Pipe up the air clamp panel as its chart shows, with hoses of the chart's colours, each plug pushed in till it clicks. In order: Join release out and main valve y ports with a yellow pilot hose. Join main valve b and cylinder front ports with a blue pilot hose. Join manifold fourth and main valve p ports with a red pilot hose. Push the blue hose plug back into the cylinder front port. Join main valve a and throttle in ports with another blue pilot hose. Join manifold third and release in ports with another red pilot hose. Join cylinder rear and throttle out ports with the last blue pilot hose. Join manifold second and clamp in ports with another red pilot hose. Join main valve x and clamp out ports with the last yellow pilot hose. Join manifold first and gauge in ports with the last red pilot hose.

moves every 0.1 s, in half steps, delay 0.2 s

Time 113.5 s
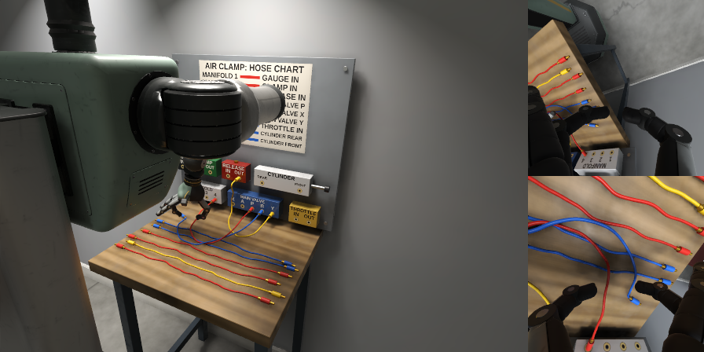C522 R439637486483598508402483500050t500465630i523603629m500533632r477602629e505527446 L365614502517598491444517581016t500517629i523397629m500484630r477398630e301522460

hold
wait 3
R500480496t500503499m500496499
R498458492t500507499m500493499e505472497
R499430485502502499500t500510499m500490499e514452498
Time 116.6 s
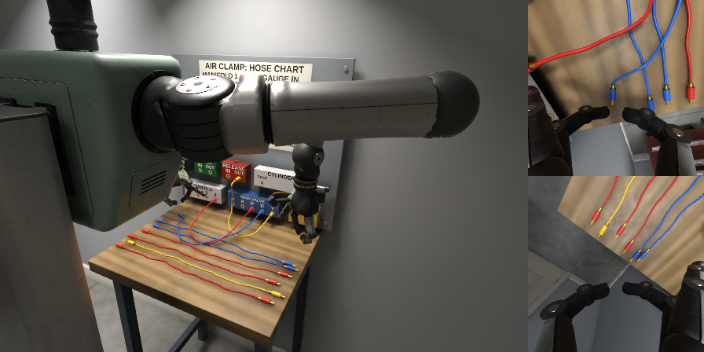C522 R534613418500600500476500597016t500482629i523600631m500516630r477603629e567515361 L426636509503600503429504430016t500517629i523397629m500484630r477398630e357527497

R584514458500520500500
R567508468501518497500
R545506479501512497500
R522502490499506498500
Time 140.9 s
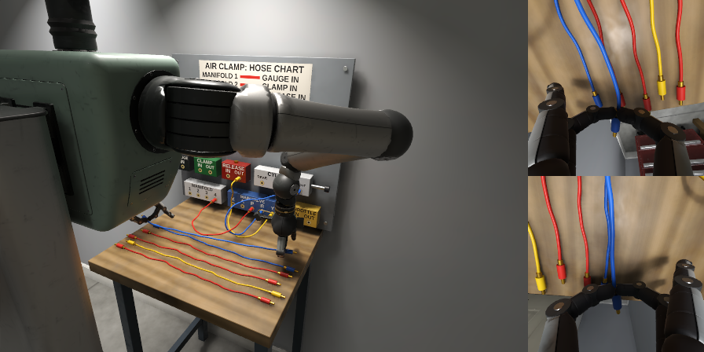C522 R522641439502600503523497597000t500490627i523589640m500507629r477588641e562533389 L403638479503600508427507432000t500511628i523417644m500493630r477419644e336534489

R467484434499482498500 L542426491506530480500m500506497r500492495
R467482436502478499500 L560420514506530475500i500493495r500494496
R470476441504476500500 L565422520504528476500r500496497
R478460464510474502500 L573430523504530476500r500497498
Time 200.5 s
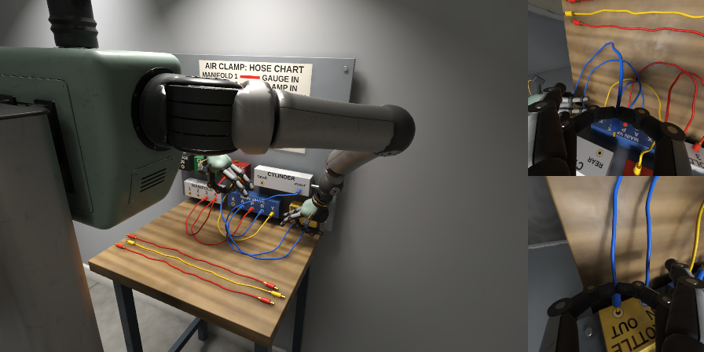C522 R545642474476592530415465539000t500490629i523577645m500507632r477586642e562531390 L478603467535594493415535540000t500511629i523422645m500493631r477423645e385515498

R503498512
R506490513
R509486515t500513490i500501500m500479484r500503498
R511484519t500515489m500476481
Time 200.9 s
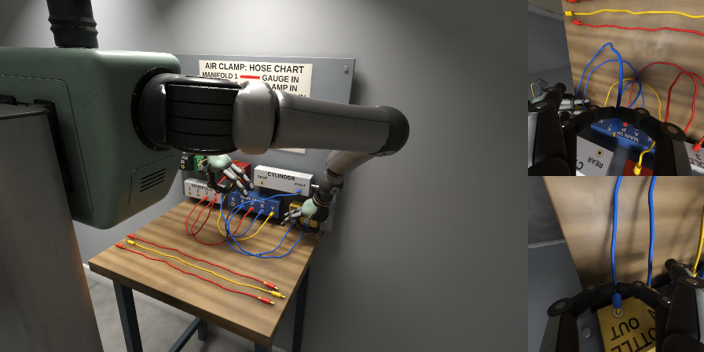C522 R545643476476593529415466539000t500490630i523577645m500507632r477586642e561532393 L478603467535594493415535540000t500511629i523422645m500493631r477423645e385515498

R511482524t500517487m500473478
R513480527t500519485m500471474
R515480533t500517487i500501499m500473477
R517480541t500516489i500503498m500475480r500504497
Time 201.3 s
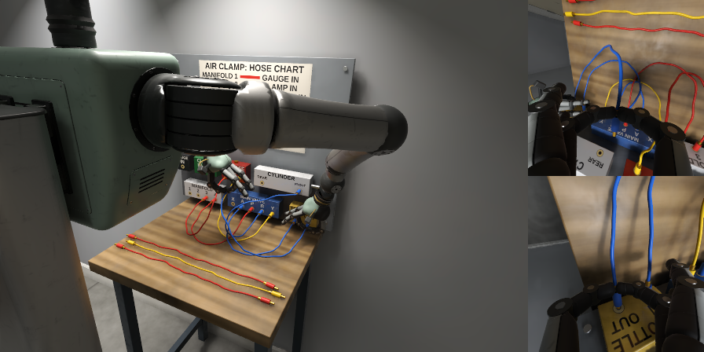C522 R546642476476593528415466539000t500490629i523578645m500507632r477587641e561532394 L478602467535593493415535540000t500511629i523422645m500493631r477423645e385516498

R519480544t500516488i500504498m500474479
R517482541t500517488i500504498m500473478r500504497
R519478540
R518476538t500518487m500472476
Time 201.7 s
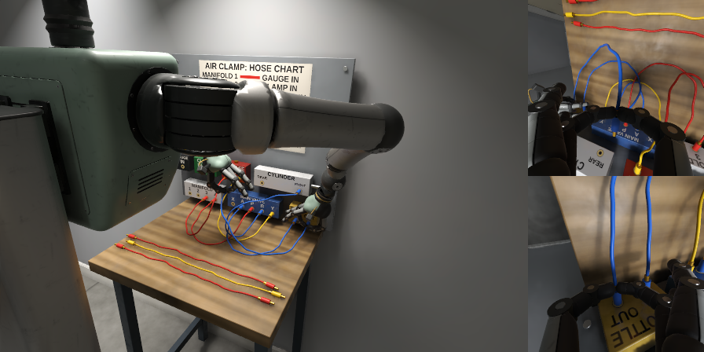C522 R547641478475593527415466540000t500490630i523580644m500507632r477587641e560531396 L477602467535593493415535540000t500511629i523422645m500493631r477423645e385516498

R513484527
R506490517t500519485m500471474
R501494506
R497496499i500499501m500470473
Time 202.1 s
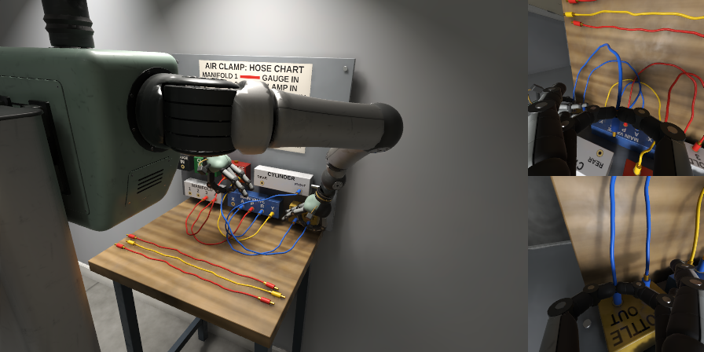C522 R547641478475593527415466540000t500490630i523582643m500507632r477587641e560531396 L477602467535593493415535540000t500511629i523422645m500493631r477423645e385516497

R496496500t500520484m500469472
hold
Ri500498501m500468471r500503498
Rt500521483m500468470
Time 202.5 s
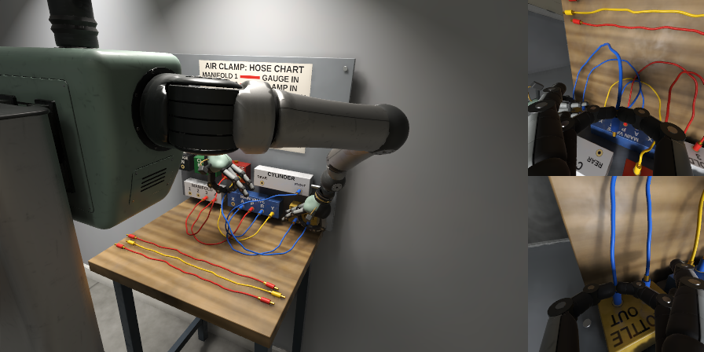C522 R547641478476593529415466540000t500490630i523582643m500507632r477587641e561531393 L478603468535594493415535540000t500511629i523422645m500493631r477423645e385516498

Ri500498501m500467469
Rr500504497
R498496501t500515488i500505497m500475478r500504497
Rt500503495i500514492m500493491r500511492
R498496501t500493500i500517489m500507498r500510493
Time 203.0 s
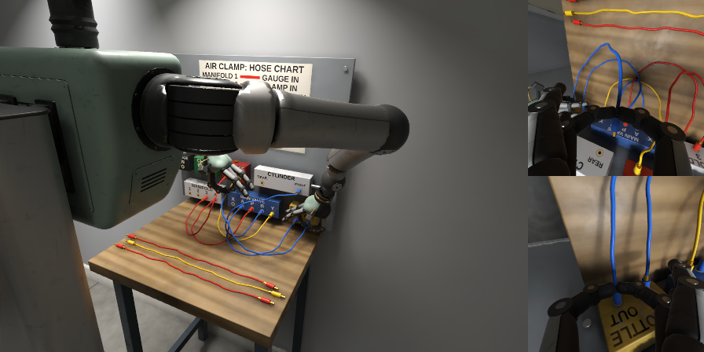C522 R547641478476593529415466540000t500490630i523580644m500507633r477587641e561531393 L478603468535594493415535540000t500511629i523422645m500493631r477423645e385515498

Rt500492500i500513491m500509498r500514488
Rt500492500i500511492m500510500r500509493 L503498496
Rt500493500m500505501r500506494 L510498493
Rt500497500 L519498489
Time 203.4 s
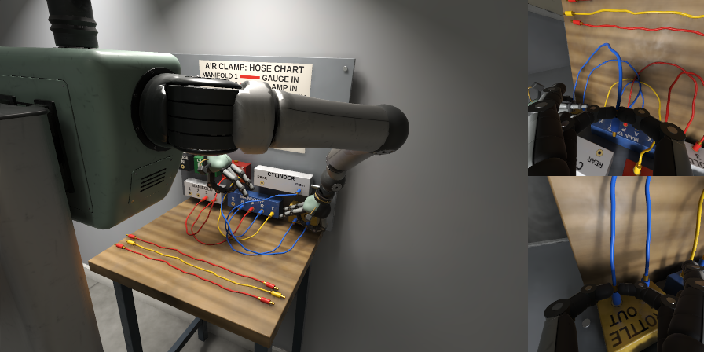C522 R547641478476593530415465539008t500486629i523595635m500511630r477597634e561531393 L478603468535593493415535540000t500511629i523422645m500493631r477423645e385515498

R498498496t500501500i500501499r500502498 L526498485502498499500
R499484489 L532500487e538496491
R502472477 L537502494
R505472454e514480460 L539506513
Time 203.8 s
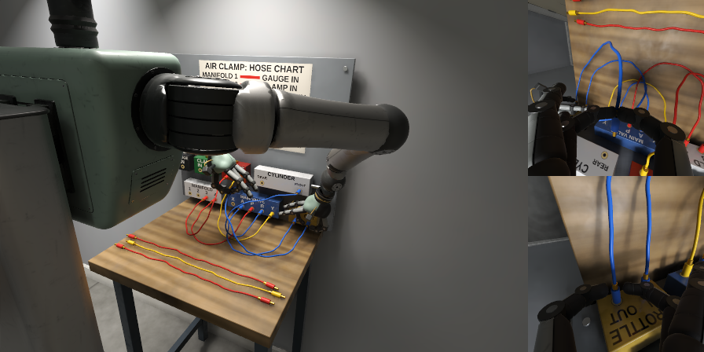C522 R547641478476592530415466539018t500481629i523602630m500517631r477602629e561531393 L482603466535594493415535539000t500511629i523422645m500493631r477423645e390516497

R505478431 L534512530
R496480416 L526516541
R482476407 L520516543502500499500
R466470403499500498500 L516512543
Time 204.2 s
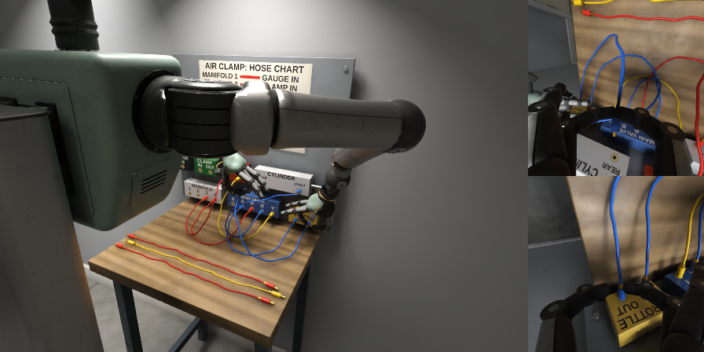C522 R548636469476592530415466539016t500483629i523602629m500517631r477603629e565527383 L491604468535594494415534539000t500511629i523422645m500493631r477423645e397516495

R452466408496500495500 L513510538
R437464417491498491500e501482451 L512508534e506506499
R426464431488498488500 L510508531e514500496
R418464439484498485500e501484506 L509506529e514502493
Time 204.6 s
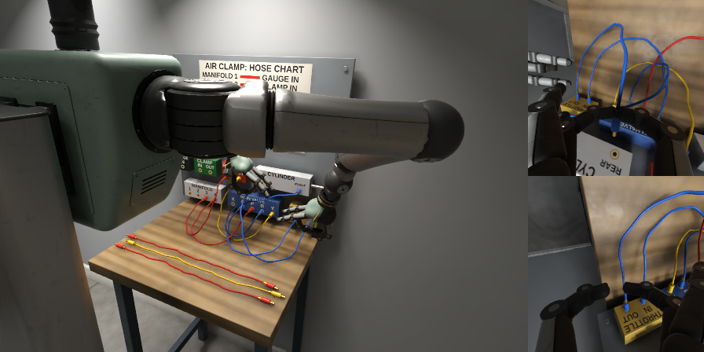C522 R542630449478593529414467540016t500483629i523602629m500517631r477603629e567525363 L495608477535594494415534539000t500511629i523422645m500493631r477423645e399518495

R415464441482498484500 L511504528
R416466440482498484500 L509504524
R422464446485498487500 L508498523
R439476456489498490500 L506504517
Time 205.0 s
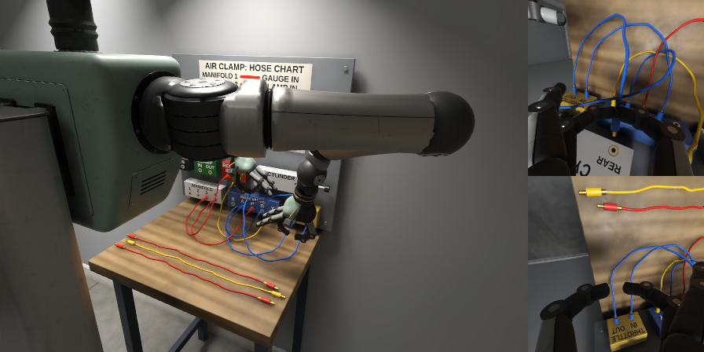C522 R526623434488597519411481541016t500483629i523602629m500517631r477603629e567522362 L498610484535594494415534539000t500511629i523422645m500493631r477423645e401519494

R457482469491500491500 L504502514
R477490484
R491496495497500499500
hold
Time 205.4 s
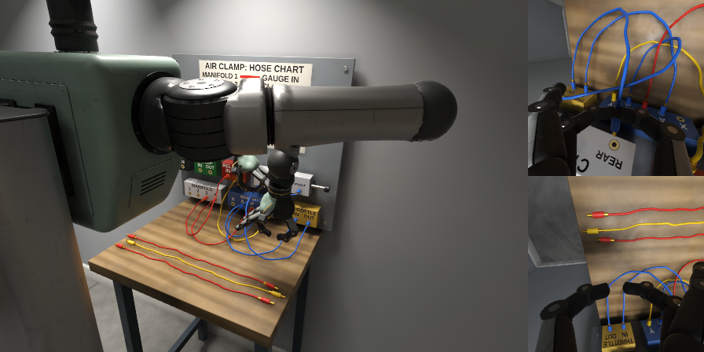C522 R513617425496599510410492542016t500483629i523602629m500517631r477603629e567518373 L500610488535594494415534539000t500511629i523422645m500493631r477423645e403520493

hold
hold
hold
hold
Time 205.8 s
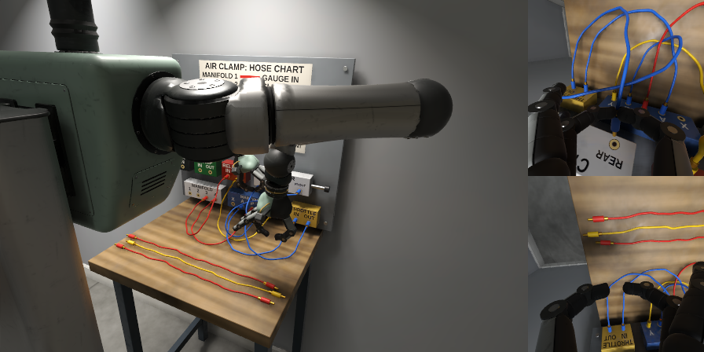C522 R512617424496599509410493542016t500483629i523602629m500517631r477603629e566518374 L500610488535594494415534539000t500511629i523422645m500493631r477423645e403520493

hold
R496498500
L497498499
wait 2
L500496504
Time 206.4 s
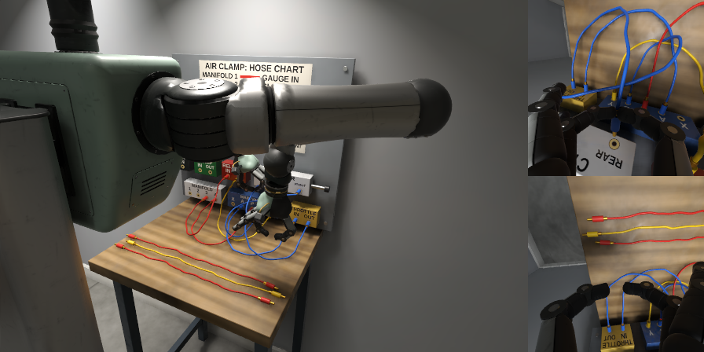C522 R512617424496599509410493542016t500483629i523602629m500517631r477603629e566518374 L500610489535594494415534539000t500511629i523422645m500493631r477423645e403520493

L502494513
L502494514
L502496514
L502498514
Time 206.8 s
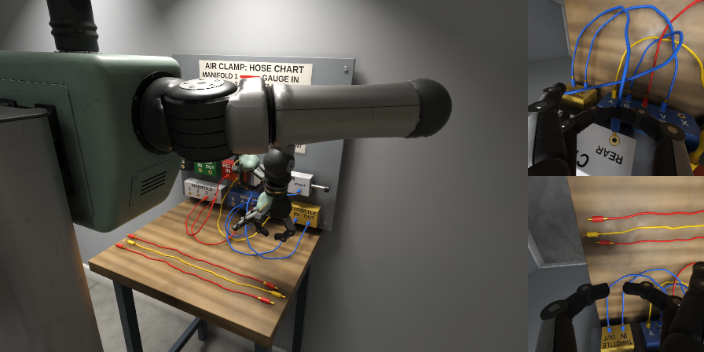C522 R512617424496599509410493542016t500483629i523602629m500517631r477603629e566518374 L501610491535593494415534539000t500511629i523422645m500493631r477423645e403519493

L503502512
L504506509
L504506509
L503498512500500500500
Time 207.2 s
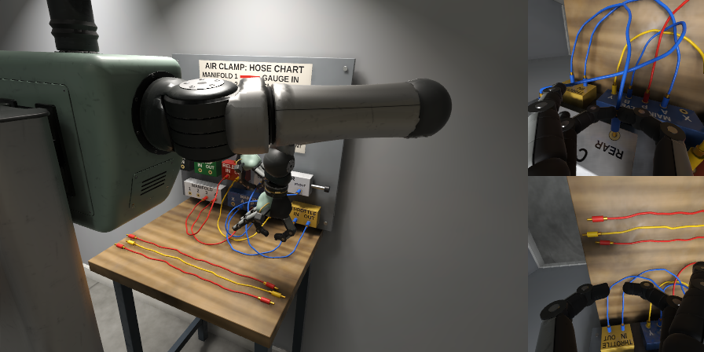C522 R512617424496599509410493542016t500483629i523602629m500517631r477603629e566518374 L502610494535594494415534539000t500511629i523422645m500493631r477423645e404520493

L504492514
L503488516t500487491m500520485
L503486521t500485490m500523482
L504486522t500483488m500526479
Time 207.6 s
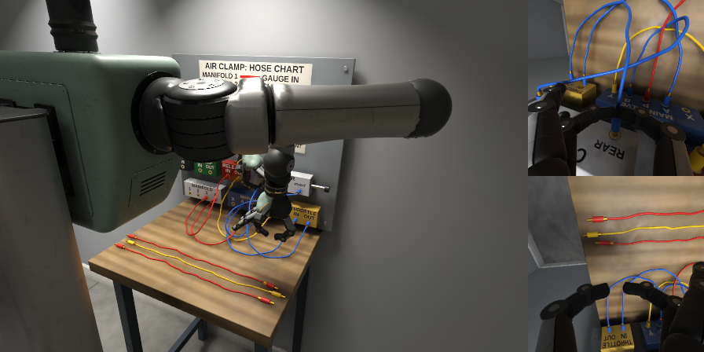C522 R511617424496599509410493542016t500483629i523602629m500517631r477603629e566518374 L503611495534594493415534540000t500511629i523422645m500493631r477423645e406520492

L507488525t500481486m500528475
L510486531t500479484m500531472
L513482538t500478483m500532470
L515480542
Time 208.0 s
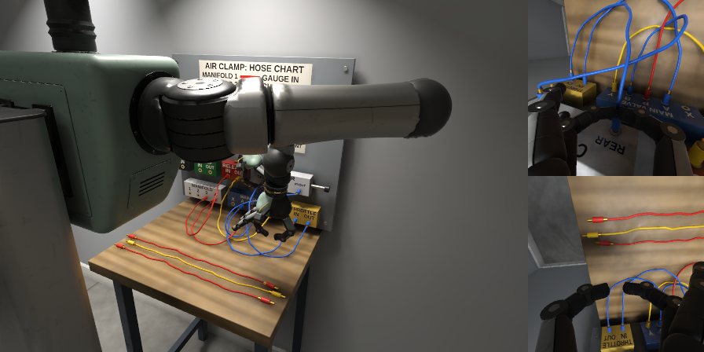C522 R511616424496599509410493542016t500483629i523602629m500517631r477603629e566518375 L503610496534594492415534540000t500511629i523422645m500493631r477423645e407520491

L514480540m500532469
L513478542
L512478541t500476481m500532468
L507484530
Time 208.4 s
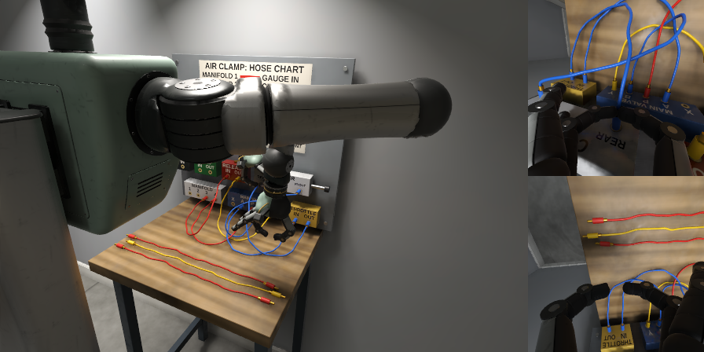C522 R511616424496599510410493542016t500483629i523602629m500517631r477603629e566518375 L504609497533594491415534540000t500511630i523422645m500494632r477423645e409520491

L503492516
L498496505e489488505
L495498498e491490504
L496496495e495500503
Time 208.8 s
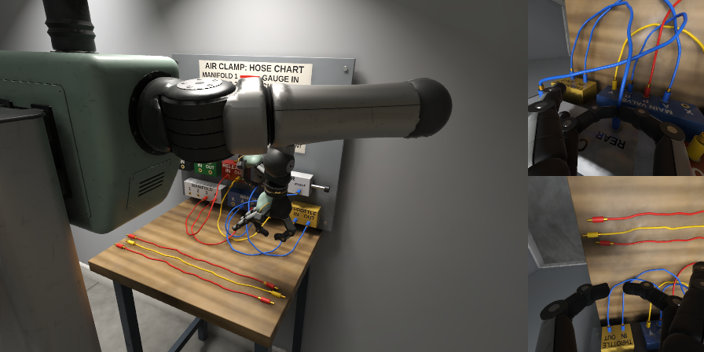C522 R512616424496599509410493542016t500483629i523602629m500517631r477603629e566518375 L503609497534594493415534539000t500511630i523422645m500494633r477423645e408520491

Le498502501
hold
Lt500478482i500501500m500531470r500500501
L495496498t500477482m500532469
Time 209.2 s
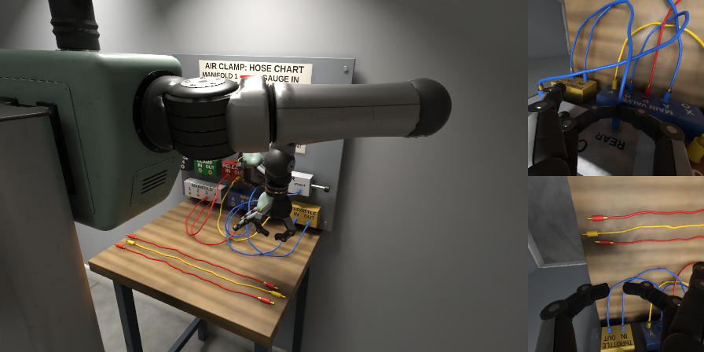C522 R512617425496600509410493542016t500483629i523602629m500517631r477603629e566518375 L503609497535594494415534539000t500511630i523422645m500494633r477423645e406519492

Lt500483487i500494497m500524478r500494497
L496496500t500496495i500483491m500506491r500486492
Lt500506498i500483490m500492497r500481489
Lt500508499i500484489m500490498r500484490
Lt500508500i500488491m500490500r500488491
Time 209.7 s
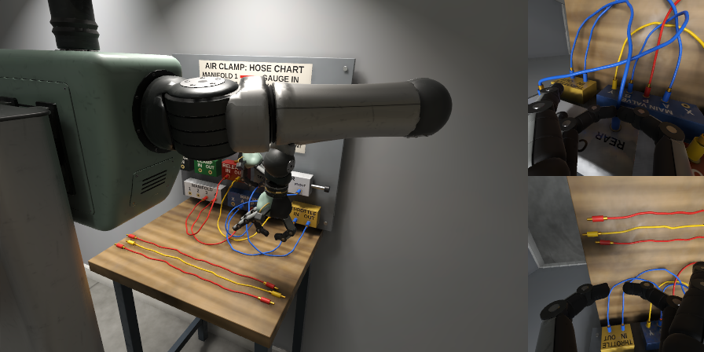C522 R512617424496599509410493542016t500483629i523602629m500517631r477603629e566518375 L503609497535594494415534539000t500511630i523416642m500493632r477417642e406519492

Lt500504500m500495501
hold
L496496497i500499499
L491484495r500499499
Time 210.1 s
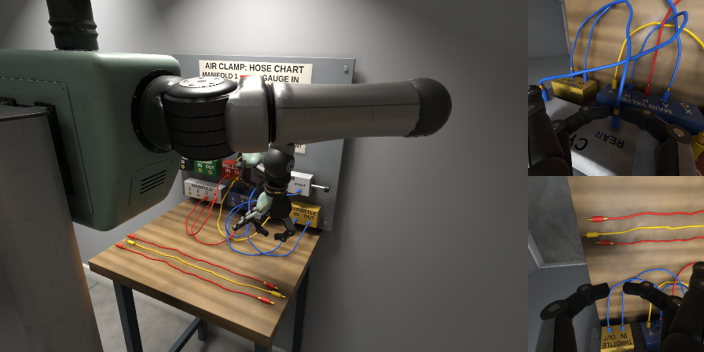C522 R512617424496599509410493542016t500483629i523602629m500517631r477603629e566518375 L503609497535594494415534539017t500518629i523398630m500484630r477399631e406519492

L484470490
L474466464
L466468437i500498498
L464474413
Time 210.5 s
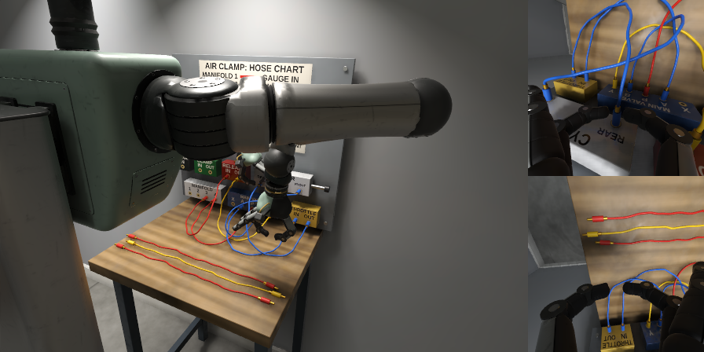C522 R512617424496599509410493542016t500483629i523602629m500517631r477603629e566518375 L502606496535594494415534539017t500518628i523399631m500483631r477398630e404517493

L459482404e478488506
L452490403e478492506
L442496410e477500507
L423504435499500503500e459500511
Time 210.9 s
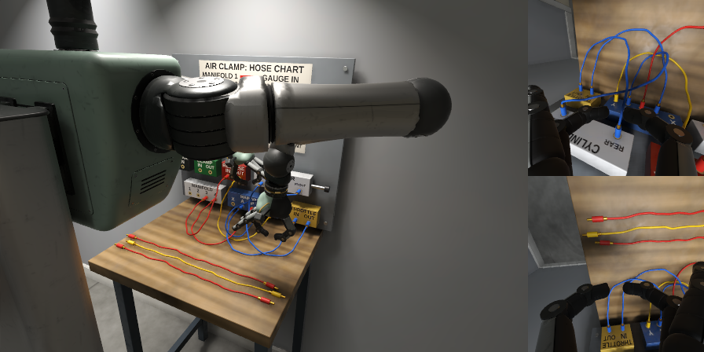C522 R512617424496599509410493542016t500483629i523602629m500517631r477603629e566518375 L495601480535594494415534539017t500518629i523399631m500484631r477399630e398514495

L402510462500500504500
L392512487501500506500
L391512498501500506500
R497502495 L393514504503502505500
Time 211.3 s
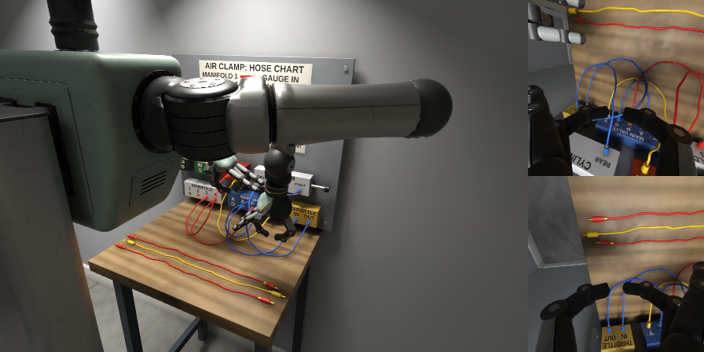C522 R512617424496599509410492542016t500483629i523602629m500517631r477603629e566518375 L479602465533594495414533540017t500518629i523399631m500484631r477399630e388514497

R498508490 L393514504503502505500e410500502
R497514484 L394514506503500505500e408498497
R495520480503500501500 L392514505501500506500e405502492
R493526477 L390514506501500506500
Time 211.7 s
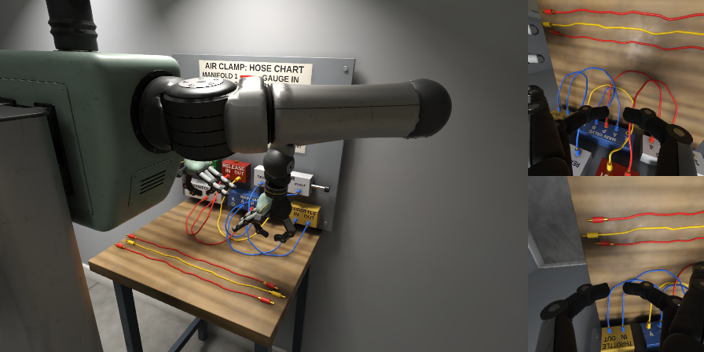C522 R511617424496600509410493542016t500483629i523602629m500517631r477603629e566519374 L456605466530595497413529541017t500518629i523399631m500484631r477399630e370514498

R493532470503500501500 L392516505503500507500
R494536468 L393524504503500507500
R494536468503500501500 L398528504503500507500
R495538471 L401536505503500507500
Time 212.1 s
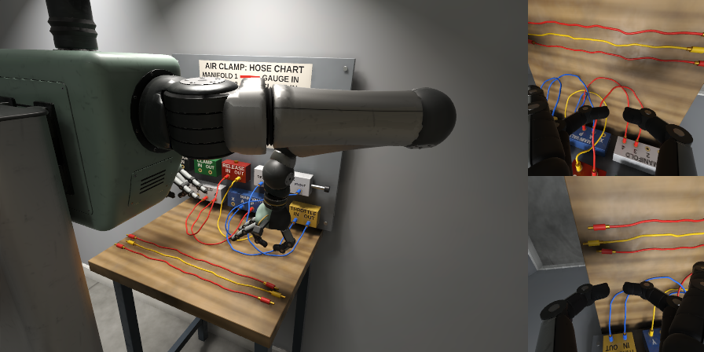C522 R511623419496599511410491542016t500483629i523602629m500517631r477603629e567522370 L433608468526597498412524541017t500518629i523399631m500484631r477399630e348516495

R495538476503500501500 L405544505504500509500
R496538482 L407554504504500509500
R498536487501500502500e498524486 L413558503504500509500e437522459
R498534492 L419564503504500509500e449520462
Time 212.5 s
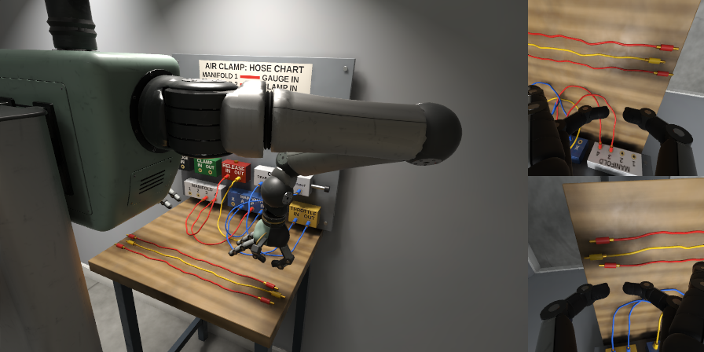C522 R510632413495599512410490542016t500483629i523602629m500517631r477603629e567527364 L411616469521598501411519541017t500518629i523399631m500484631r477399630e328522486

R497532495 L430564502503500507500
R499530498 L450566502503500505500
R500526500 L471566500502500504500
R499522498 L488558499
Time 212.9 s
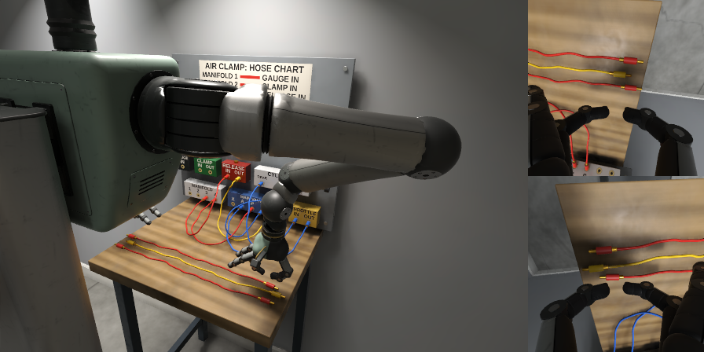C522 R510640411494599512410490542016t500483629i523602629m500517631r477603629e567532363 L394630470515599503410512542017t500518629i523399631m500484631r477399630e316527477

R499516498 L497544499e507526501
R499508498 L499522498e501518497
L499506498
hold
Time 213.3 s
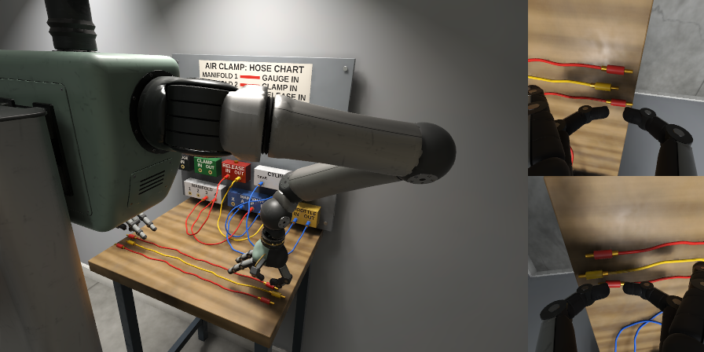C522 R510645411494599512410490542016t500483629i523602629m500517631r477603629e566534364 L390643470513599504410511542017t500518629i523399631m500484631r477399630e316532476

hold
hold
hold
hold
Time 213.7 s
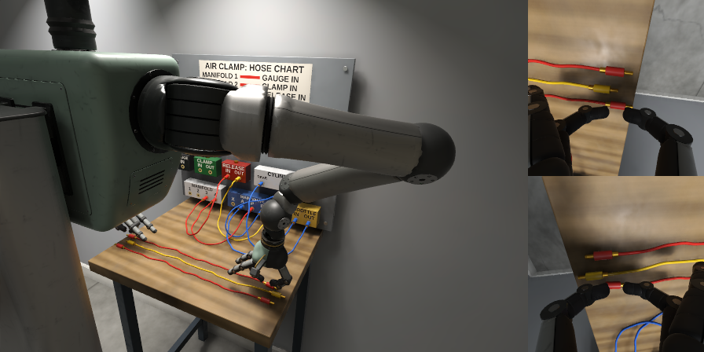C522 R510645411494599512410490542016t500483629i523602629m500517631r477603629e566535364 L390644470514599504410511542017t500518629i523399631m500484631r477399630e315533476

R501498497 L502500499
L504500498
hold
L499498498
hold
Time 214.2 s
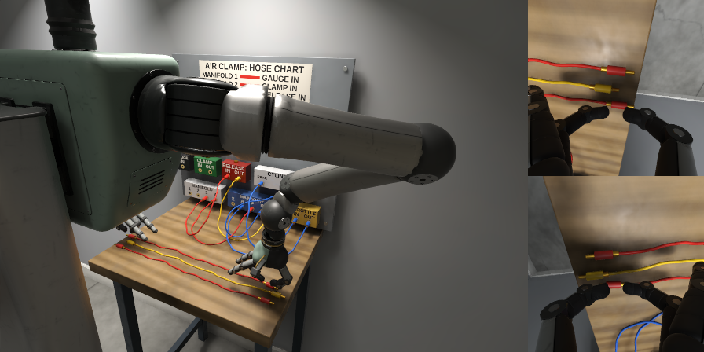C522 R510645411494599512410490542016t500483629i523602629m500517631r477603629e566534364 L391644470514599504410511542017t500518629i523399631m500484631r477399630e316534476

hold
R502510504 L499510498
R504522509 L498522496
R502526510 L498528496
R501526506 L499526498
R501524502 L499522498
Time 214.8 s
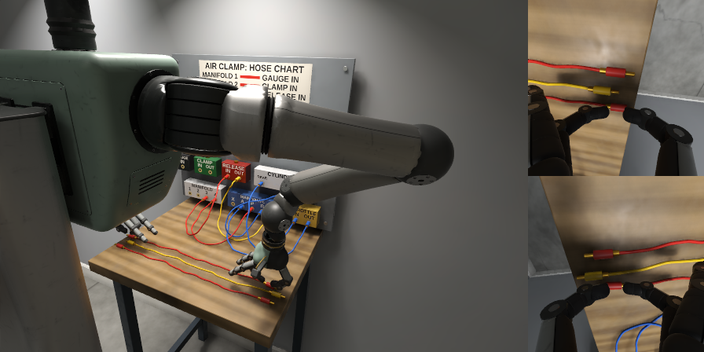C522 R510647412495599512410490542016t500483629i523602629m500517631r477603629e566536365 L390646470514599504410511542017t500518629i523399631m500484631r477399630e316535477

R500520500 L499518498
R503510507 L503510507
R508502516 L508504516
R512502525t500499501 L511500524t500500501
